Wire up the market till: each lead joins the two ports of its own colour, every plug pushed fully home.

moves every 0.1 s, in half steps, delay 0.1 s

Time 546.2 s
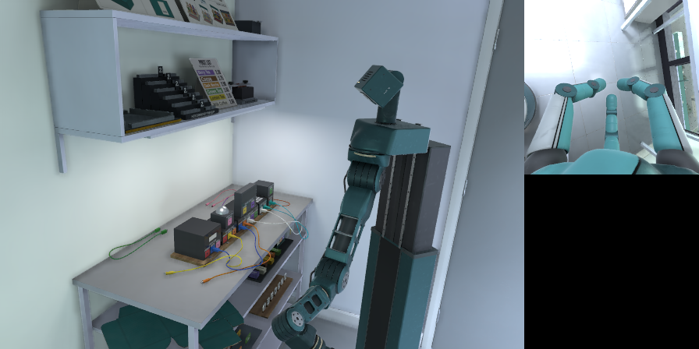C518 R553704418528573438417487447020t500481652i516509652m484509652e557658501

R571488459482470508500
R571486459482468508500
R573486461482468508500
R575486461482470510500
R575484463482470510500
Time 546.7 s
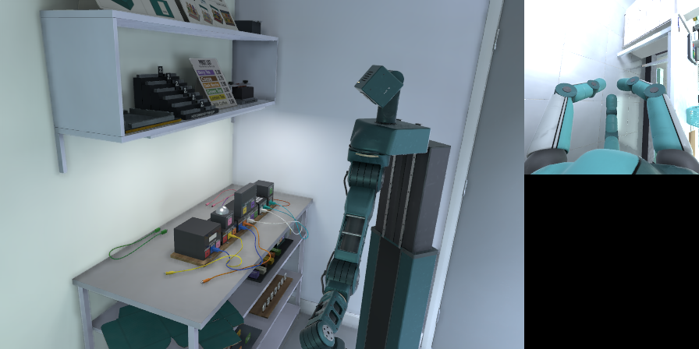C518 R574701407542565436437470428020t500481652i516509652m484509652e563654493

R569484467484472508500
R542490479490484504500
R512496492496494502500
hold
R498500502
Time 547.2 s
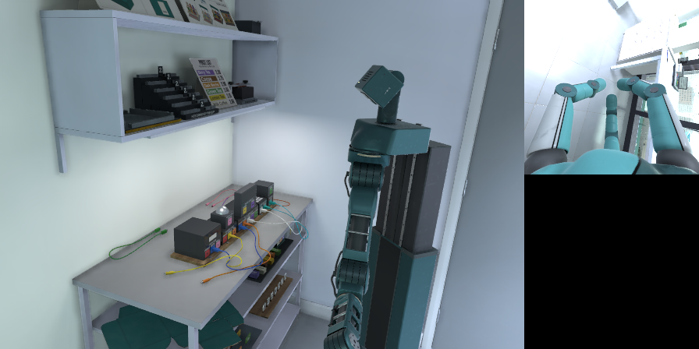C518 R586698401549561438452460422020t500481652i516509652m484509652e568650486

hold
B500500499
B500500496
B500500491
B500500484
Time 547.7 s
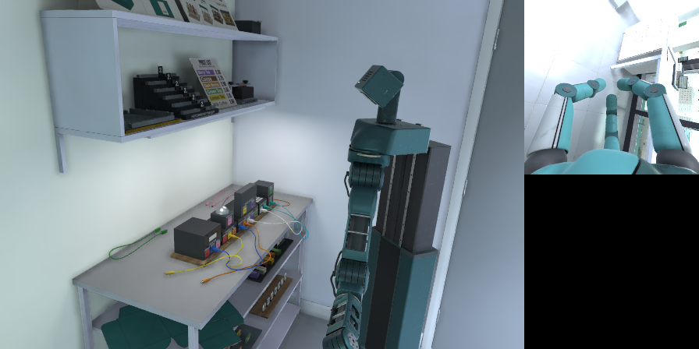C518 R584698402548561437450460423020t500481652i516509652m484509652e568650487

B500500476
R498498500 B500500470
B500500464
R498500502 B500500459
R498500502 B500500453
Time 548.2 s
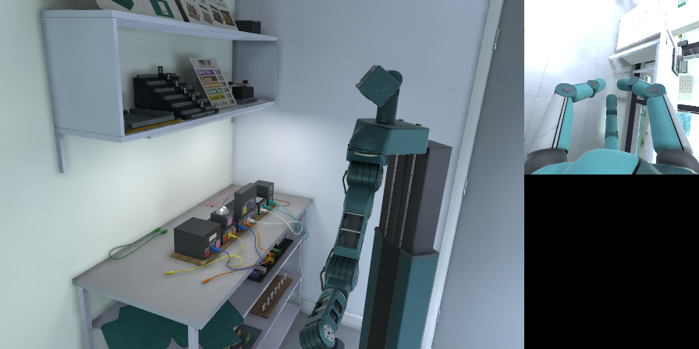C518 R568698405541561432443460429020t500481652i516509652m484509652e562650491

B500500447
B500500442
B500500438
B500500434
R498500500 B500500430
